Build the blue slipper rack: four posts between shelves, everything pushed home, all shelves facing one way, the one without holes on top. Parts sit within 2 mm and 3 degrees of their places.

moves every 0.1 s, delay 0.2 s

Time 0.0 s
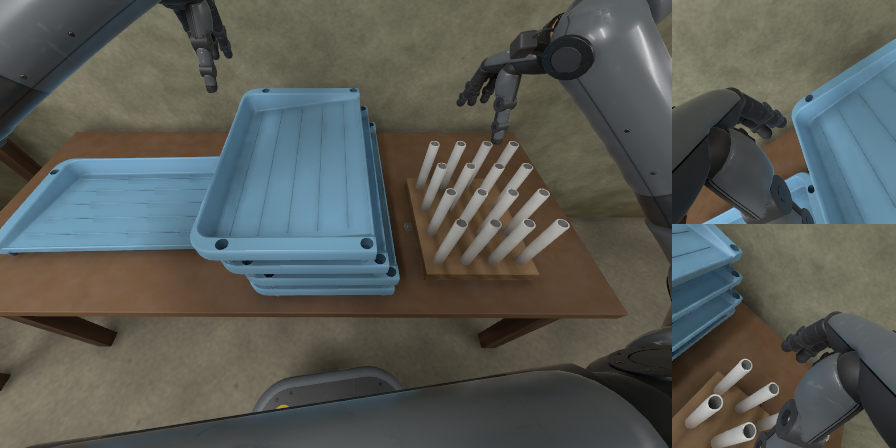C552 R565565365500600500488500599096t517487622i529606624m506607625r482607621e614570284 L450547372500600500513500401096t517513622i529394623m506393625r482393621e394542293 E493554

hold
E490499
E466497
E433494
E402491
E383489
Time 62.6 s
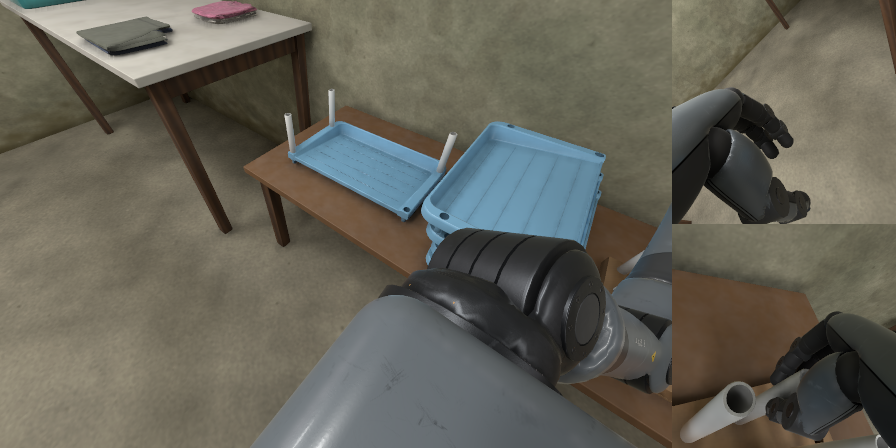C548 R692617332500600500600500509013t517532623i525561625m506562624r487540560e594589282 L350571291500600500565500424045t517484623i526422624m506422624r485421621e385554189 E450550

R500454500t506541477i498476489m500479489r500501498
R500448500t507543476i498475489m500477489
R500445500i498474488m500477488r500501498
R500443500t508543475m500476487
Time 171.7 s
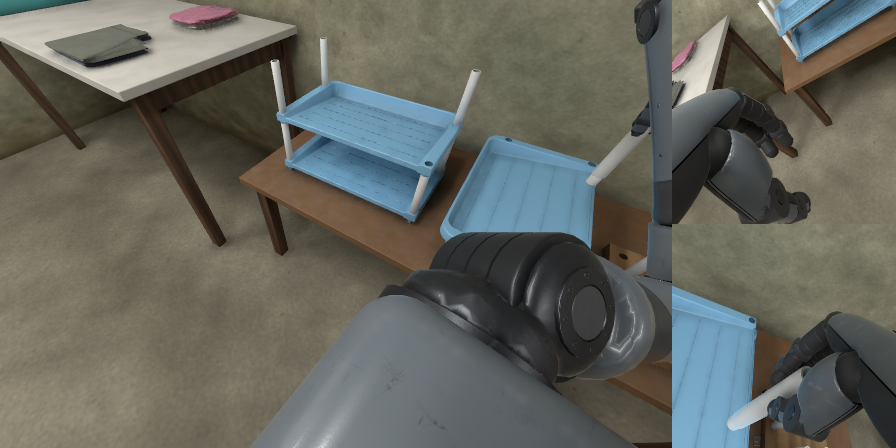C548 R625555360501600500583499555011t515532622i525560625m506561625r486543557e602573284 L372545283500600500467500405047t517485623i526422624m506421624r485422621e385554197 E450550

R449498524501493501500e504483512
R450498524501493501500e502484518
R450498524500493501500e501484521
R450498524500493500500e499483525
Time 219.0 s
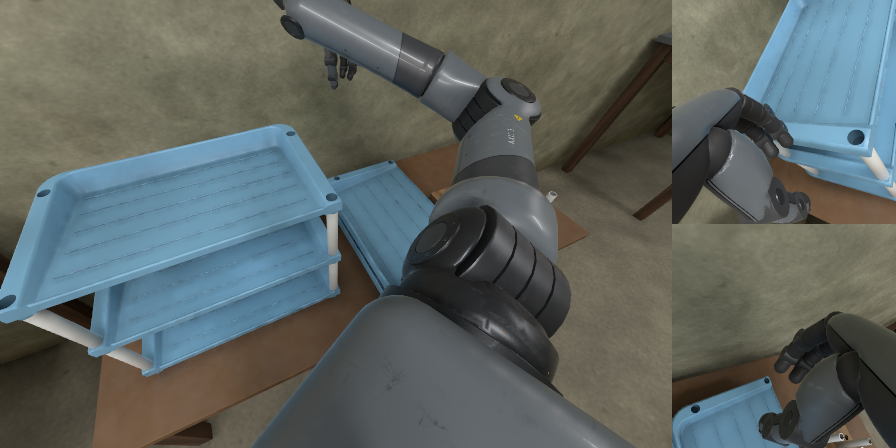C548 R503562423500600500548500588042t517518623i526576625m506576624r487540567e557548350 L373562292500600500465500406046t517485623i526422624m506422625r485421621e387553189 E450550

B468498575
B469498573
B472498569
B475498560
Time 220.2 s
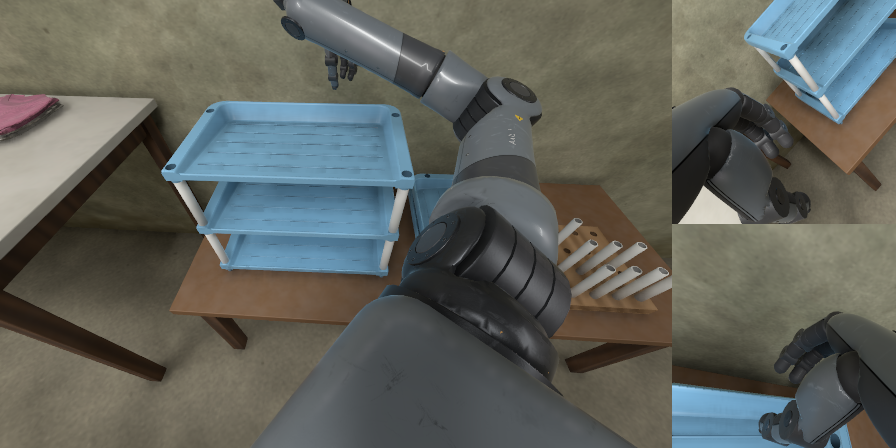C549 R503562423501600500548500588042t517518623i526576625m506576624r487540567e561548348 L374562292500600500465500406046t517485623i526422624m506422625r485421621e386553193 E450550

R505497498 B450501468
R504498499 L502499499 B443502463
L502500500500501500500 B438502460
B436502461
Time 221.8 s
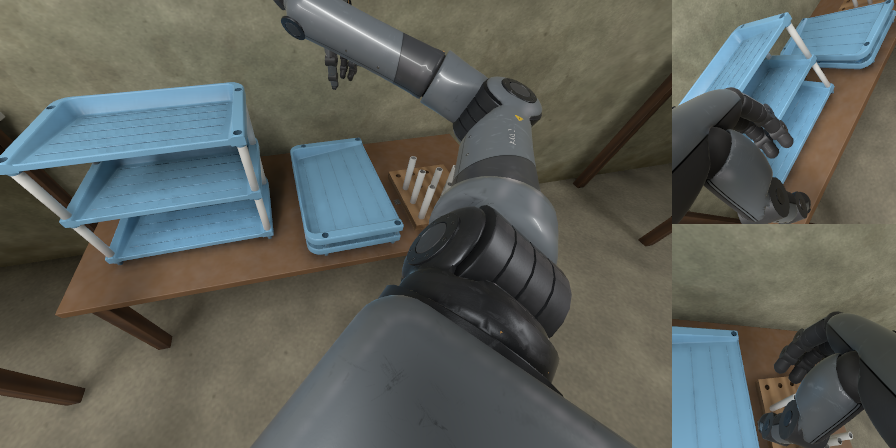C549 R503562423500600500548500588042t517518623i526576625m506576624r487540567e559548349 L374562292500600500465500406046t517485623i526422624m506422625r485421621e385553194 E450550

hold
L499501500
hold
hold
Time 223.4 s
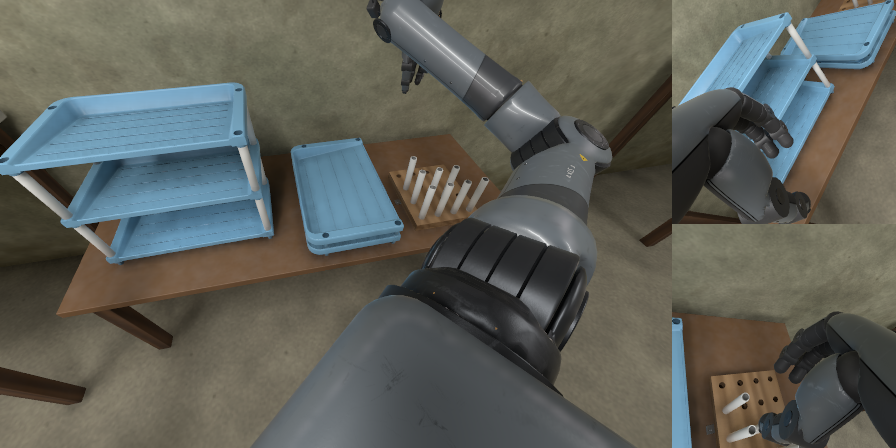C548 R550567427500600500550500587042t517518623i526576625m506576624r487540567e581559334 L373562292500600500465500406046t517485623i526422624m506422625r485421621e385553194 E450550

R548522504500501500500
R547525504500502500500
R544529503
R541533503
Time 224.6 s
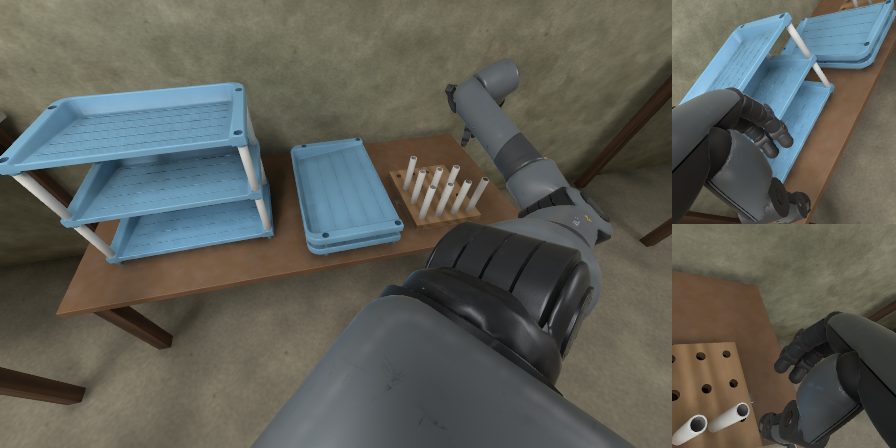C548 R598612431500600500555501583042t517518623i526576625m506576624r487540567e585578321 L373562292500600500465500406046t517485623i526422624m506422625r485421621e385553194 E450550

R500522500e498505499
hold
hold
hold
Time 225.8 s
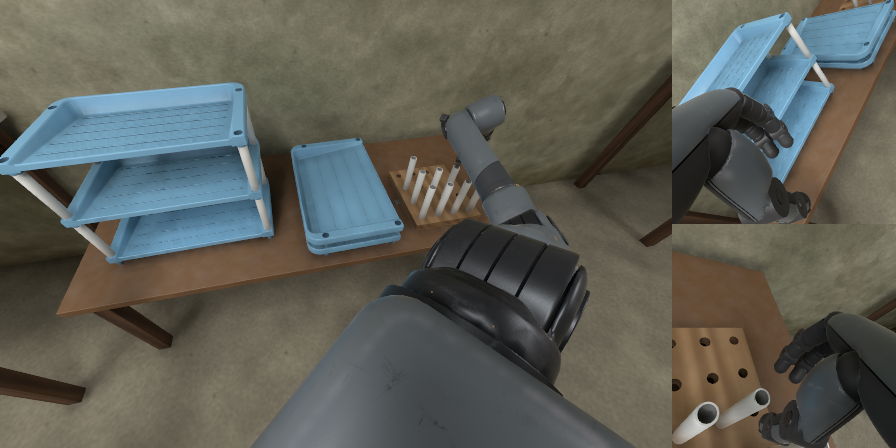C548 R599624432499600501555500583042t517518623i526576625m506576624r487540567e576590322 L373562292500600500465500406046t517485623i526422624m506422625r485421621e385553194 E450550

R500500500500500499500e469515511
R500500500e476510509
Re488504505
hold
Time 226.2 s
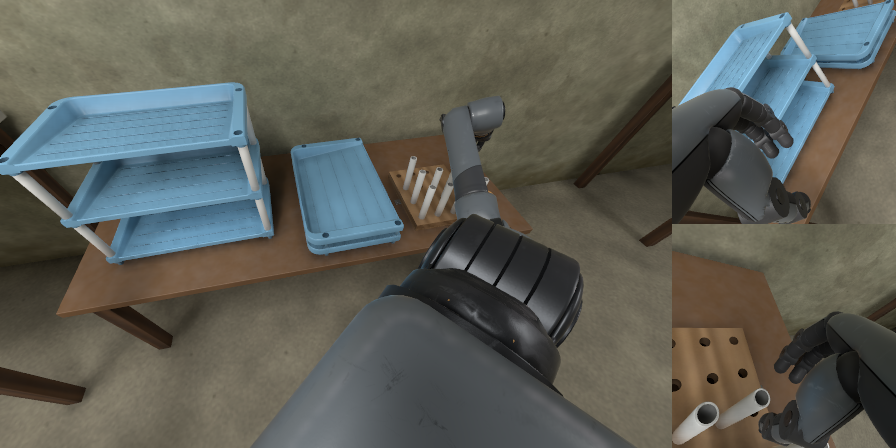C548 R599625432500600501555500583042t517518623i526576625m506576624r487540567e566596325 L373562292500600500465500406046t517485623i526422624m506422625r485421621e385553194 E450550

hold
hold
R500512503499501500500
R501524506
R501531505500501500500
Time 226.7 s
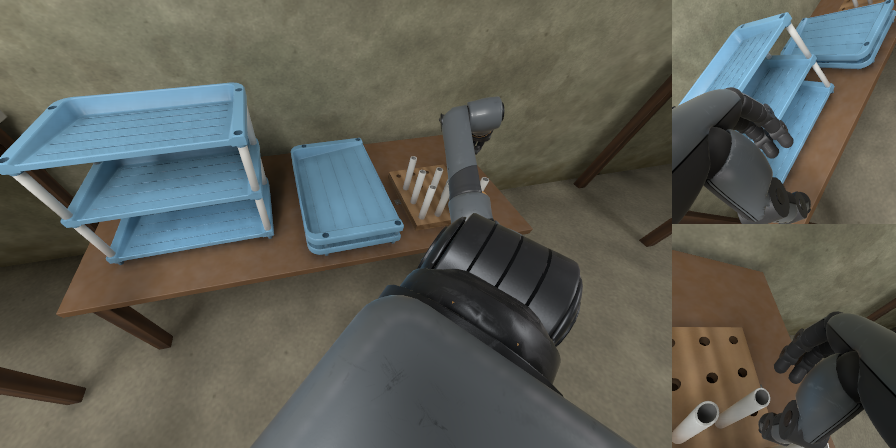C548 R599625432500600500556500583042t517518623i526576625m506576624r487540567e563597327 L373562292500600500465500406046t517485623i526422624m506422625r485421621e385553194 E450550

R500531502t500503500i500498500m500498500
R499531500t500508500i499492500m500492500
R500527500t500512500i499488500m500489500
R500517499t500511500i499488500m500488500
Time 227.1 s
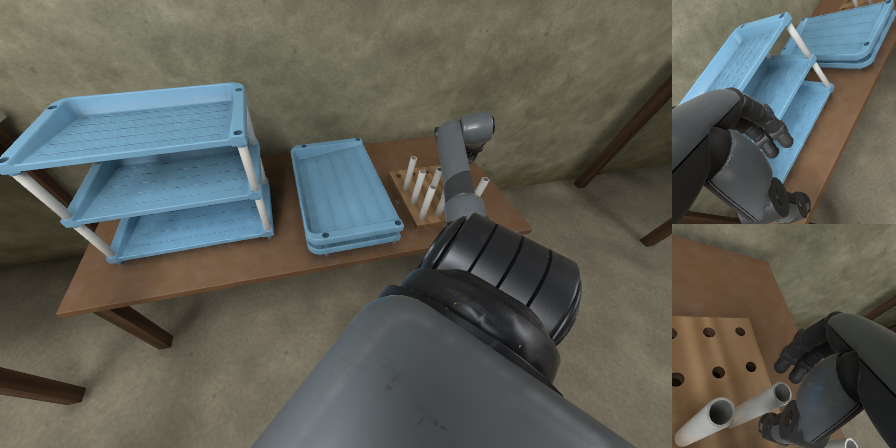C548 R599638433500600500557500582039t517519623i526575625m506575624r487540567e561597327 L373562292500600500465500406046t517485623i526422624m506422625r485421621e385553194 E450550

Rt500503499i500498499m500498499
Rt502519494i499490497m500491497r500500498
Rt500498500i500497500m500496500r500500499
Rt501513496i499492498m500492498r500500499
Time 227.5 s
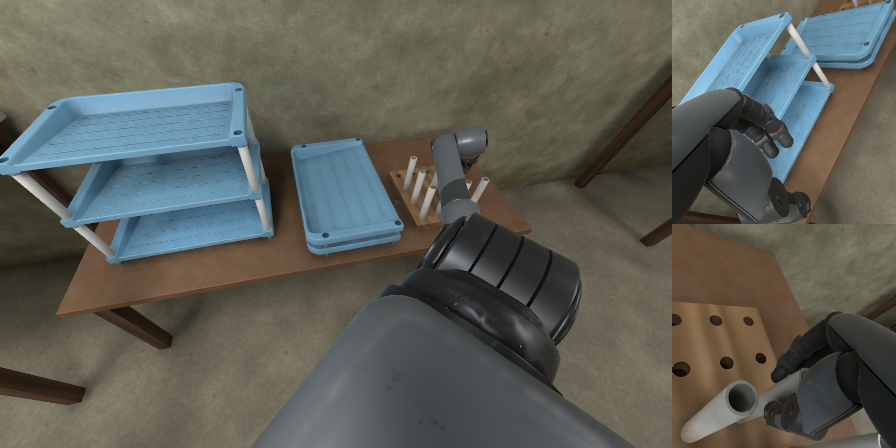C548 R599644433500600500557500582018t517530623i525564624m506565624r487540567e560598327 L373562292500600500465500406046t517485623i526422624m506422625r485421621e385553194 E450550

Rt504532485i499483493m500484492r500500498
Rt507547472i498477489m500479487r500500497
Rt507544474i498478490m500479488r500500497
Rt508544474i498477490m500477488r500500497
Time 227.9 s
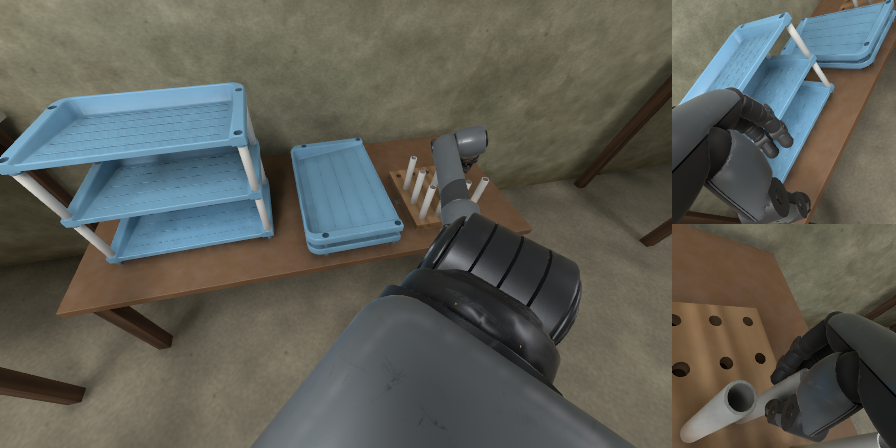C548 R599644433500600500557500582012t517532622i525561623m506562624r487540564e560598327 L373562292500600500465500406046t517485623i526422624m506422625r485421621e385553194 E450550

R500498500t508541476i498478490m500477488r500500497
R500489500t507538480i498480491m500479489
R500478500t506533484i499482493m500482491r500500497
R500466500t505529487i499484494m500484492
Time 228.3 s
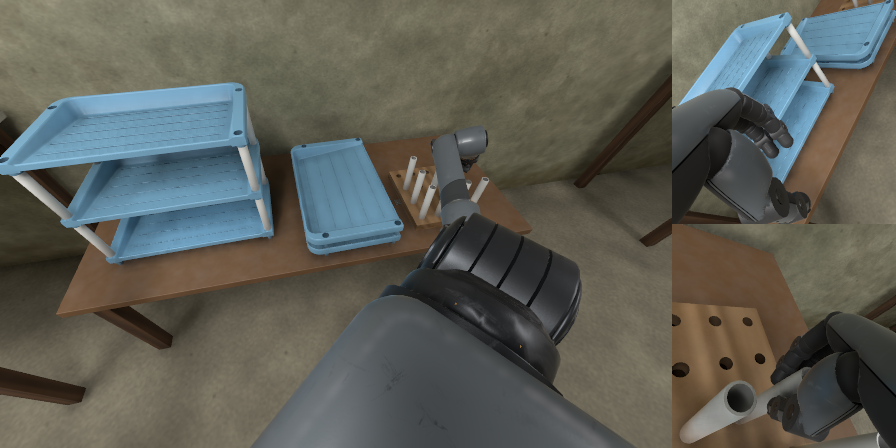C548 R599644433500600500557500582012t516534622i525561624m506563624r487540561e560598326 L373562292500600500465500406046t517485623i526422624m506422625r485421621e385553194 E450550

R500458500t505533484i499482493m500481491r500501498
R500452500t507543475i498476489m500476487
R500449500t508544473i498475488m500475486r500501499
R500446501t509546472i498473488m500473485r500501499
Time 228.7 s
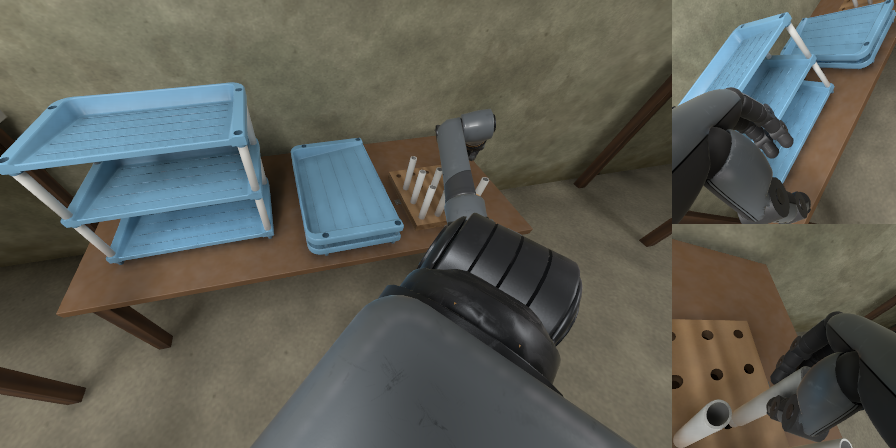C548 R599628433500600500557500582012t517533622i525561624m506563624r487541558e562596328 L373562292500600500465500406046t517485623i526422624m506422625r485421621e385553194 E450550

R500446500r500501499
R499446500r500501499
R499447500499502500500
R499447499500504500500
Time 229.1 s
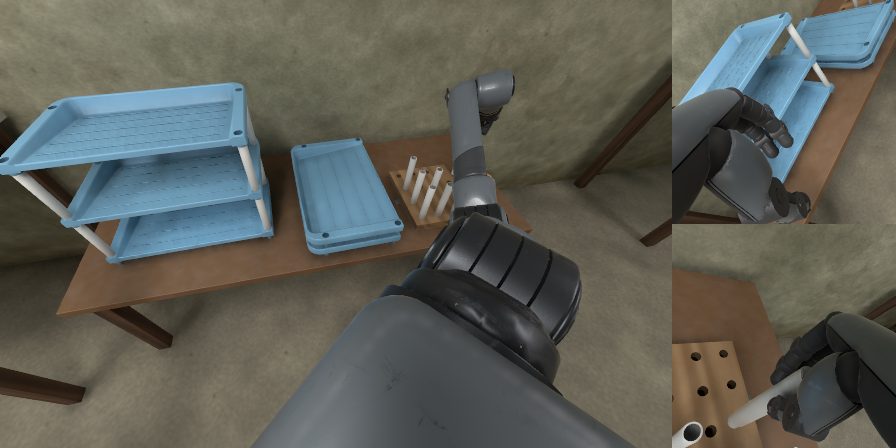C548 R599605433500600500557500582011t516534622i525561624m506563624r487542557e564589333 L373562292500600500465500406046t517485623i526422624m506422625r485421621e385553194 E450550

R498447498500506500500
R495446496500508500500
R492448494499510500500e501474513
R488449493500512500500
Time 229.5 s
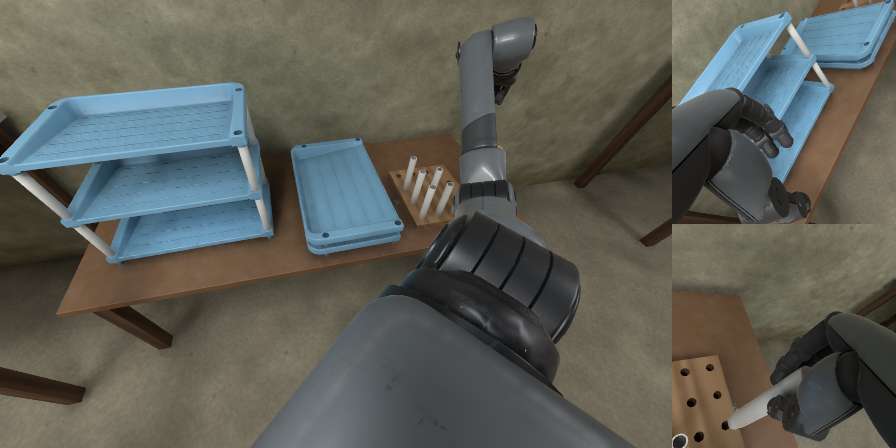C548 R598582433500600500562500578011t516534622i525561624m506563624r486543556e564579339 L373562292500600500465500406046t517485623i526422624m506422625r485421621e385553194 E450550

R484450492500512500500
R479452489500512500500
R478457487500512500500
R482470490500509500500
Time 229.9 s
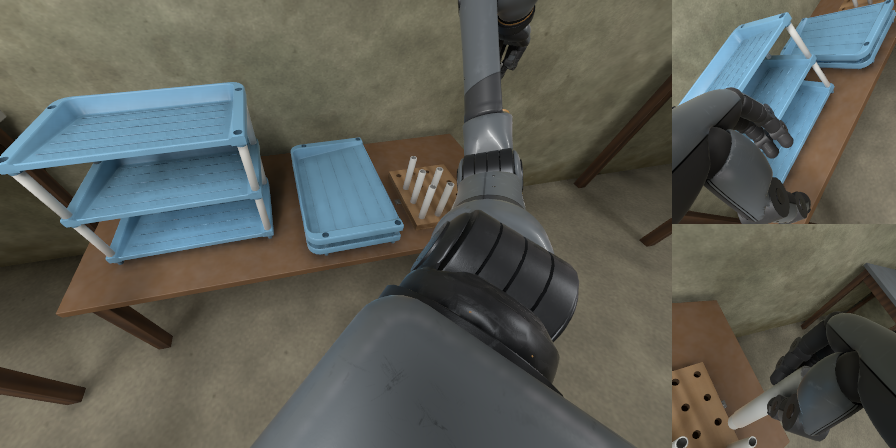C548 R592560429500600500575500566011t516534622i525561624m506563624r486543556e563568345 L373562292500600500465500406046t517485623i526422624m506422625r485421621e385553194 E450550

R488484493499506500500
R492492495499504500500
R494491496500503500500
R496489496502503501500e468501513
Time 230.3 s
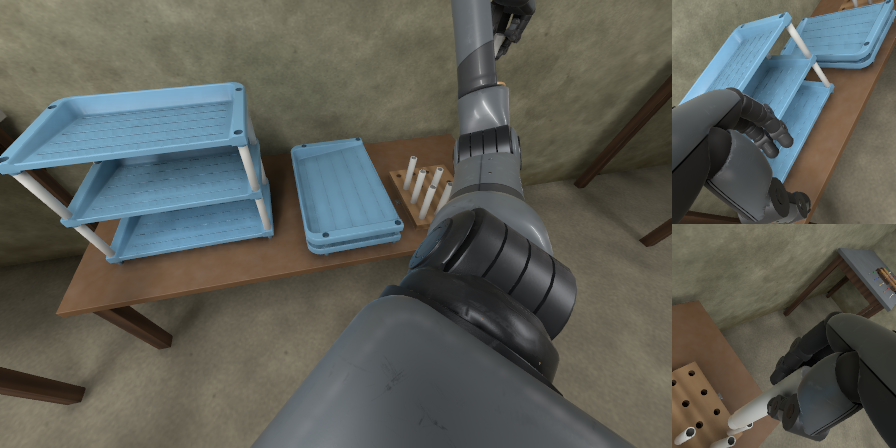C548 R585549425501600500583500556011t516534622i525561624m506563624r486543556e561563347 L373562292500600500465500406046t517485623i526422624m506422625r485421621e385553195 E450550

R492490495500504500500e441502520
R486493495498503500500e452497515
R484491494498504499500e474495507
R478485487500508499500e463493508
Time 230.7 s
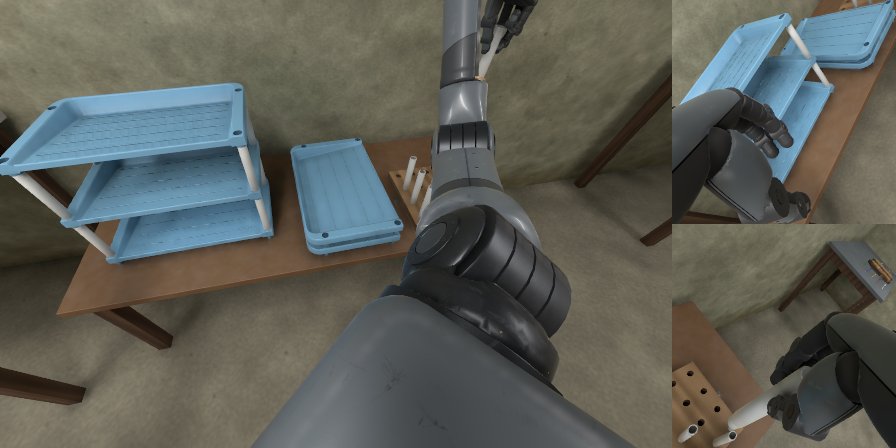C548 R582545423500600501585500552011t516534622i525561624m506563624r486543556e544563353 L373562292500600500465500406046t517485623i526422624m506422625r485421621e385553194 E450550

R467481480500512500500e441489508
R456481476499513500500e432485504
R453485475499513500500e437489497
R459491477499511500500e448493493
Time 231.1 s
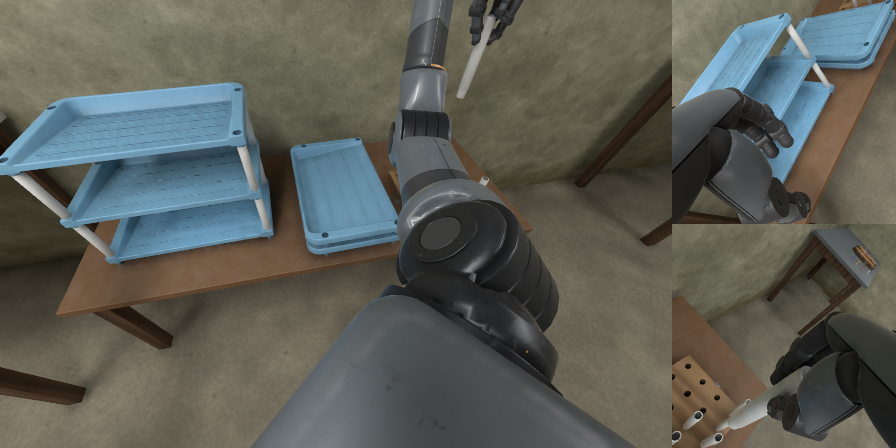C548 R571538417500600501592500540011t516534622i525561624m506563624r486543556e523558355 L373561292500600500465500406046t517485623i526422624m506422625r485421621e384553194 E450550

R469496481499509500500e460495492
R483499490e477498494
R494500497
hold
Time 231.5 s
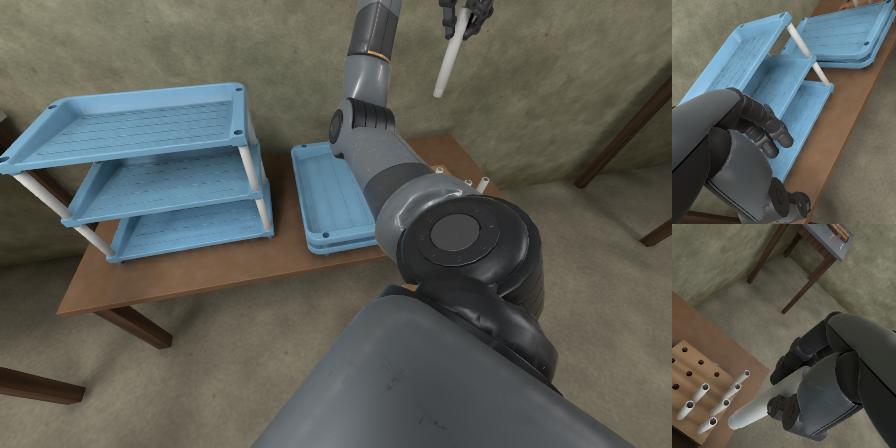C548 R556535408500600500596500527011t516534622i525561624m506563624r486543556e508556353 L373562292500600500465500406046t517485623i526422624m506422625r485421621e385553195 E450550

hold
hold
hold
Rt510545472i498473486m500472483 B502500503
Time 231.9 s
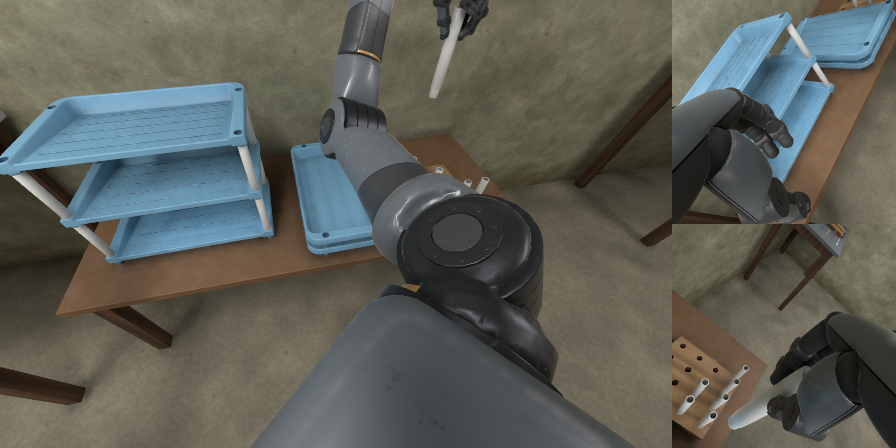C548 R555535408500600500597500526011t516534622i525561624m506563624r486543556e506556353 L373562292500600500465500406046t517485623i526422624m506422625r485421621e385553194 E450550

B507500510
B514500521
R496500501 B521500529
B527501536
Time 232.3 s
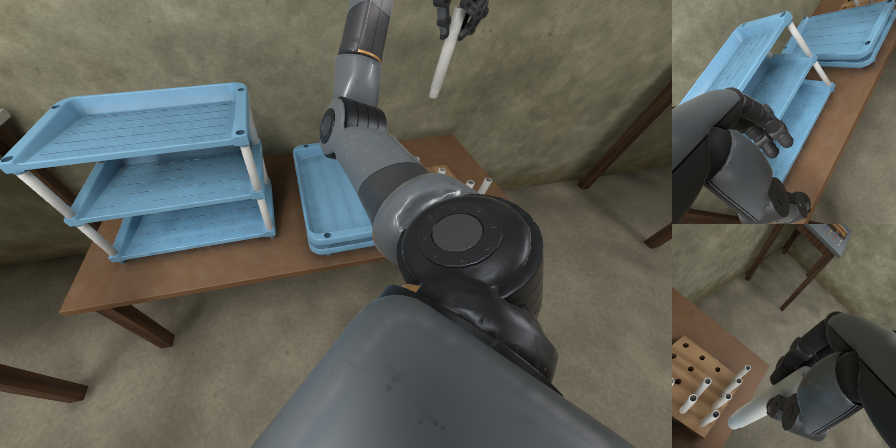C548 R555535408500600500597500526011t517533622i525560624m506562624r486543556e503556354 L373561292500600500465500406046t517485623i526422624m506422625r485421621e384553193 E450550

L498501499 B533501542
R499500500 B538501550
B543501557
B546502566
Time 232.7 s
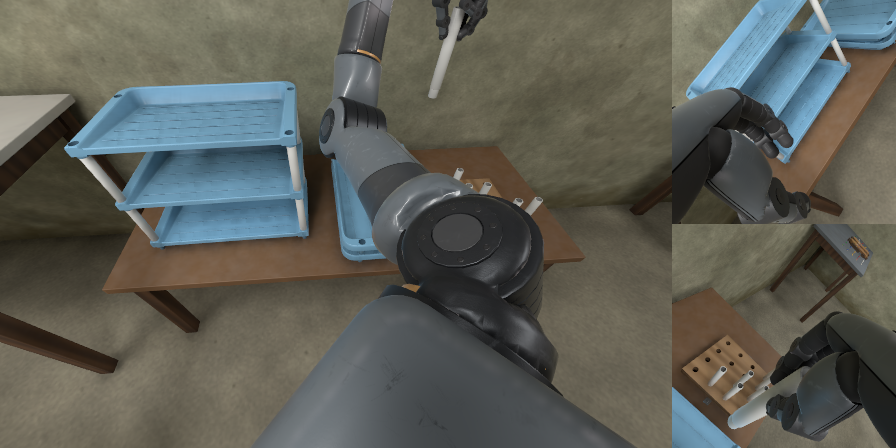C548 R554535408500600500597500526011t517533622i525560624m506562624r486543556e501556354 L373561292500600500465500406046t517485623i526422624m506422625r485421621e383553193 E450550

R497499500 B549502572
B550503576
L499500498 B551503577
B550503577
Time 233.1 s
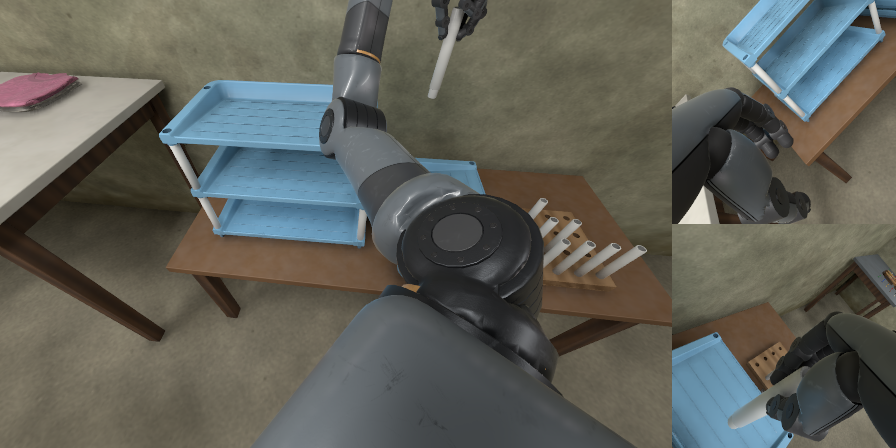C548 R554535408500600500597500526011t517533622i525560624m506562624r486543556e500556354 L373562292500600500465500406046t517485623i526422624m506422625r485421621e384553192 E450550

B549503573
B546502571
B543502566
B539502560
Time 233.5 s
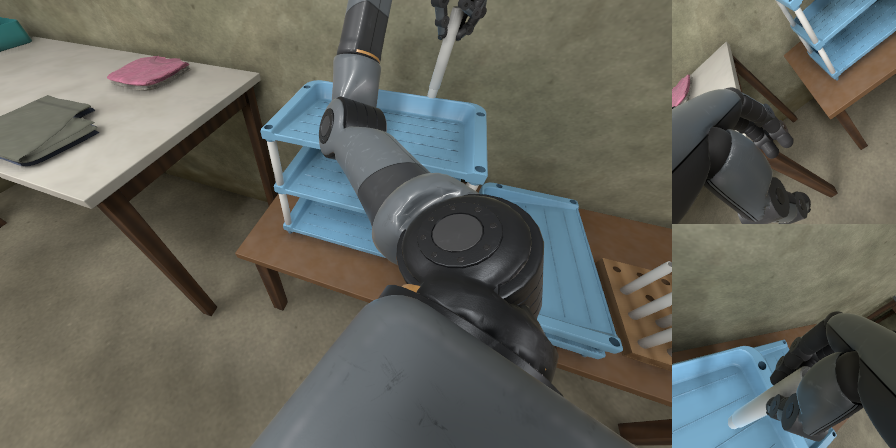C548 R554535408500600499597500526011t517533622i525560624m506562624r486543556e501556354 L373562292500600500465500406046t517485623i526422624m506422625r485421621e384553192 E450550

B534501553
L501499500 B528501543
R503500499 B521501533
R504500499 B514500523
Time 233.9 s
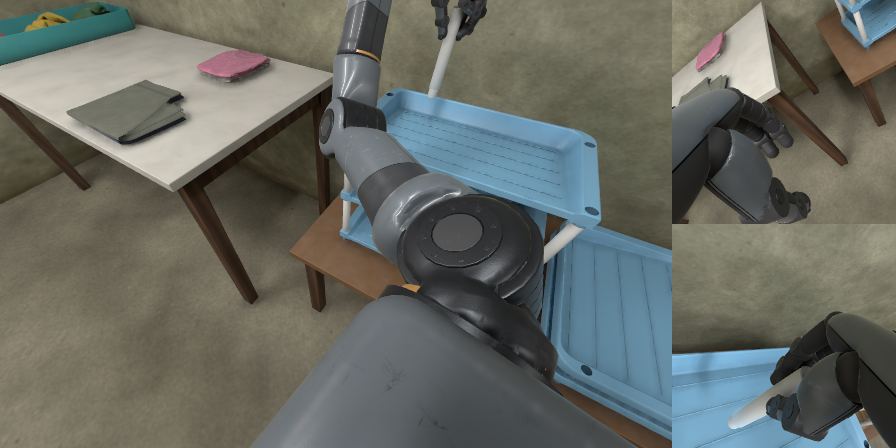C548 R554535408500600499597500526011t517533622i525560624m506562624r486543556e506556352 L373562292500600500465500406046t517485623i526422624m506422625r485421621e385553194 E450550

L502499500 B507500512
R504499498 L503499501
hold
hold
